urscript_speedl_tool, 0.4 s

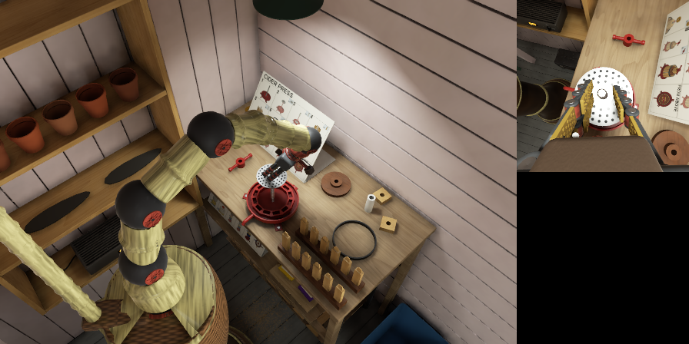R -11 1220 944, -42 87 26, 54 1 84, 34. Base. Camera 1442, -4 79 61, 100 5 0

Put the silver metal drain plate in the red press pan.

speedl(in_tool([-0.083, 0.002, 0.146, -0.01, 0.00, 0.01]), a=5)
rq_move(253)
set_base([0.000, 0.000, 0.000])
